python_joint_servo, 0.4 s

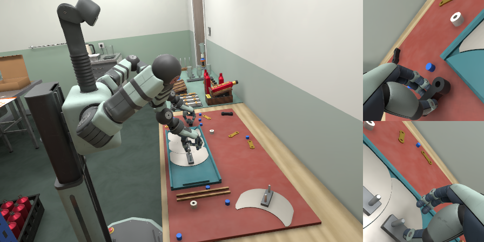R joints 126 11 53 135 68 23 40, 416 -99 881, 1 3 -100, 98 -19 0, 38, tips 13 14 105, 20 64 106, 5 64 106, -8 33 54. L joints 117 51 44 115 38 24 -41, 514 243 838, 0 0 -100, -100 10 0, 10, tips 13 -29 104, 20 -51 105, 5 -51 105, -8 -34 52. Torso joints 680. Base. Camera 181 -954 1434, 21 88 -43, 96 -28 -10
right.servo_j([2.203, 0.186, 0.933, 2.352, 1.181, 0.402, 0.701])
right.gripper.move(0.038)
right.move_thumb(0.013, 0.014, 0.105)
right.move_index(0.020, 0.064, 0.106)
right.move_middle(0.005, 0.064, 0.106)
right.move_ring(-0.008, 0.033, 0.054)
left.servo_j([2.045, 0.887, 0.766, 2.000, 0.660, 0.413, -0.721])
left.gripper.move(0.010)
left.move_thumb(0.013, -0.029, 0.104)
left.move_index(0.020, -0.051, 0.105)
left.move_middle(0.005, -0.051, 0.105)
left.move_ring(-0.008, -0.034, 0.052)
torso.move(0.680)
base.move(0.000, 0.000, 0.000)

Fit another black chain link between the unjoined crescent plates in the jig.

right.servo_j([2.173, 0.239, 0.923, 2.004, 1.103, 0.270, 0.347])
right.gripper.move(0.037)
right.move_index(0.020, 0.065, 0.106)
right.move_ring(-0.008, 0.034, 0.055)
left.servo_j([2.156, 0.764, 0.866, 2.124, 0.857, 0.382, -0.446])
left.gripper.move(0.000)
left.move_thumb(0.015, -0.045, 0.098)
left.move_index(0.019, -0.043, 0.102)
left.move_middle(0.005, -0.043, 0.101)
left.move_ring(-0.008, -0.034, 0.049)
